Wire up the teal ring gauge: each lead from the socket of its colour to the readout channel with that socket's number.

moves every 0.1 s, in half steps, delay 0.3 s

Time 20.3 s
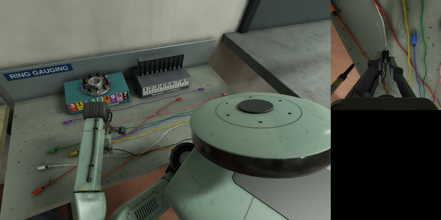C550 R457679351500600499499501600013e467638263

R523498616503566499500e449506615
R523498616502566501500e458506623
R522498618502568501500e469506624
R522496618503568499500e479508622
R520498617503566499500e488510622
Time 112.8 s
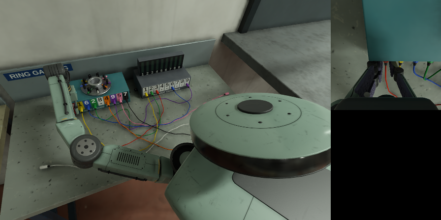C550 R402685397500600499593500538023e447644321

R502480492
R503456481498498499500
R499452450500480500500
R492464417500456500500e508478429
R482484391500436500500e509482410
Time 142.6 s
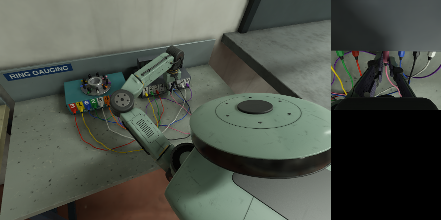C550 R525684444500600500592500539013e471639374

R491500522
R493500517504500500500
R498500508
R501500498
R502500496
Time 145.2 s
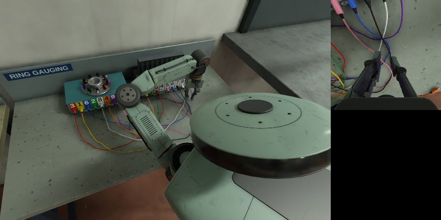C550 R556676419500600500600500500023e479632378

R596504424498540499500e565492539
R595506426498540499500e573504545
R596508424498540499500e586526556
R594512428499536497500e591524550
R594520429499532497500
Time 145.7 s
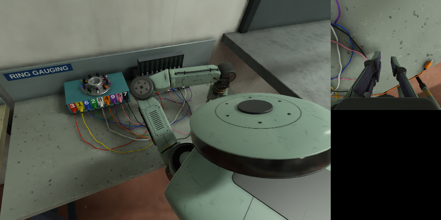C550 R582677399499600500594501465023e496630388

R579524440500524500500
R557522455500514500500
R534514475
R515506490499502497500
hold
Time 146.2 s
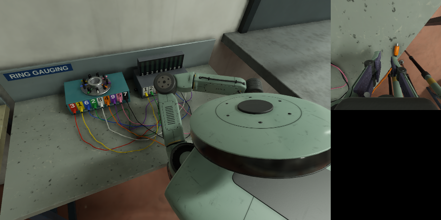C550 R606682381499600500580501439023e519633398

hold
hold
hold
hold
R497500501
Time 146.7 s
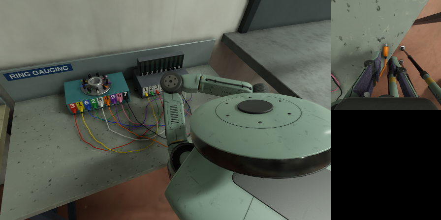C550 R609683379500600500579500438023e521634398

hold
hold
hold
R501522498
R500542496500502500500
R500548496
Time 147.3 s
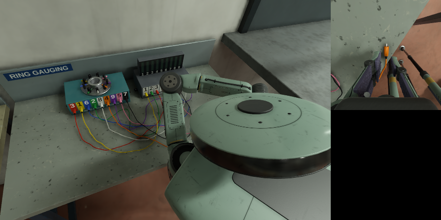C550 R608683379500600500579500438023e521634398

R499542497500502500477e498512504
R500524500500500500500
R500508500
hold
hold
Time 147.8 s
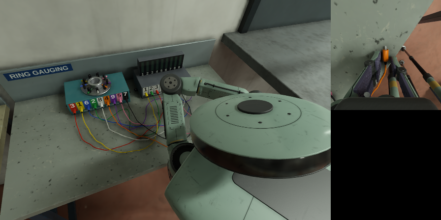C550 R608693378500600500578500437018e521637399

hold
R500496500
R500476500
R493454505500498500500
R466440523500490500500
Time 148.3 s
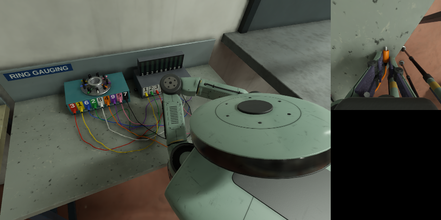C550 R608693378500600500578500438013e520637399

R433438542500480500500
R407458557500470500500e401490469
R394482564499462502500e393500462
R390494567499460502500e396510457
R390496568501458503500e403514453
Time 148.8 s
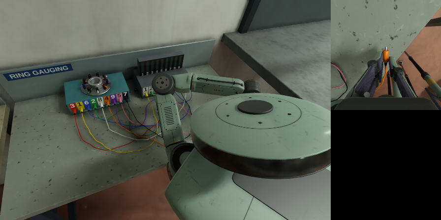C550 R596680386501600500586499449013e506634394

R389496570502458501500e410512448
R390498569502460501500e419514448
R390498569499460502500e429514449
R390498569499458502500e440510451
R391496569501458503500e448506452
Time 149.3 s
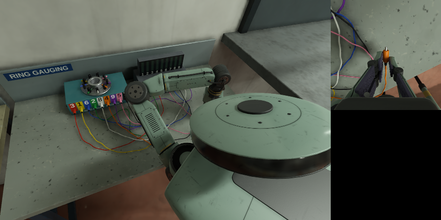C550 R566678404501600500599499484013e480638382

R390496569502460501500e458504455
R392496568502462501500e466504462
R392500568501462503500e475506471
R401512572501470503500e483510484
R417526572502480501500e492516498
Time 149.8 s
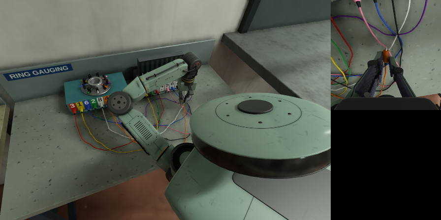C550 R536677423501600500598499522013e467640369

R443534561502490501500
R472534540
R492520519
R501508507
R502500501500500500500
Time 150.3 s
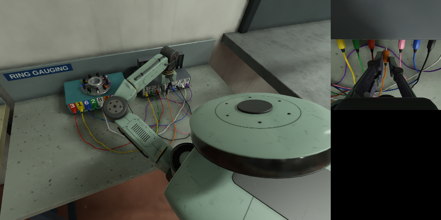C550 R517683438500600500593500538013e465644368

hold
R499500502
R499500506502498501500
R498502512502496501500
R496502516
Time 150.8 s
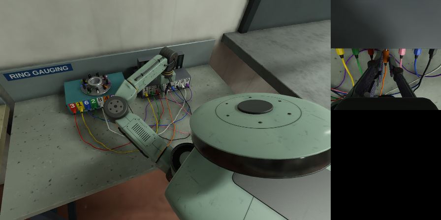C550 R517684439500600500593500538013e465645369

R494502515
R493500517
R492500520
R491500522
R493500517
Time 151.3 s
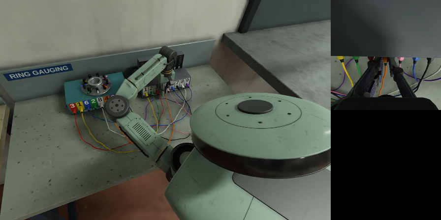C550 R516685443500600500592500539013e466645371

R495502509
R500502500
R501502498
R501500498
hold
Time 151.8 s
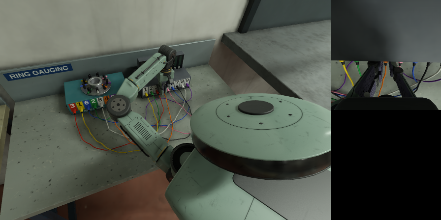C550 R516685444500600500592500539013e466646371

hold
hold
hold
R501500498
hold
hold
R501500498500500500510
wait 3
R502488496
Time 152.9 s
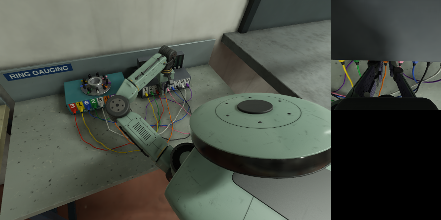C550 R516685443499600501592500539016e466646371

R506466489e505476496
R514444469e503462486
R525432439498500499500
R534434414498502499537
R540444401498502499500
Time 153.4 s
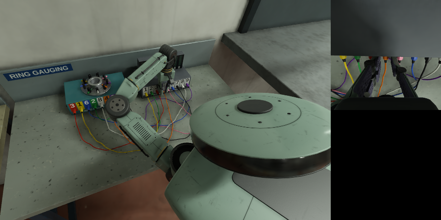C550 R517678440499600501592500539023e466641369

R538458407e489472465
R530468425e493476471
R518482453e497486485
R508494481e500496496
Re502498501
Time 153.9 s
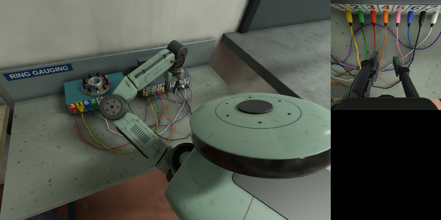C550 R526665419500600501592500538041e464633360

hold
hold
R500500500
hold
hold
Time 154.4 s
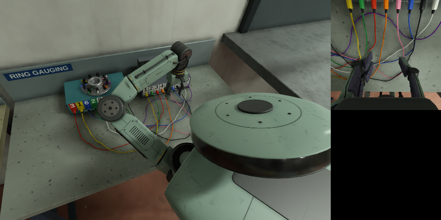C550 R528663415500600500592500539060e463633359

hold
hold
hold
hold
hold
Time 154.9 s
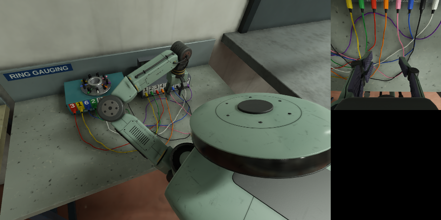C550 R528663415500600500592500538060e463633359

hold
hold
hold
hold
hold
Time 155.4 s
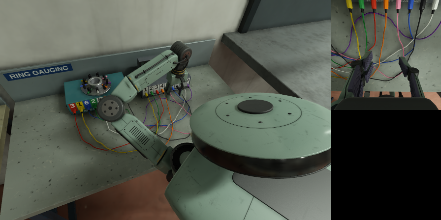C550 R528663415500600500592500538060e463633359

done
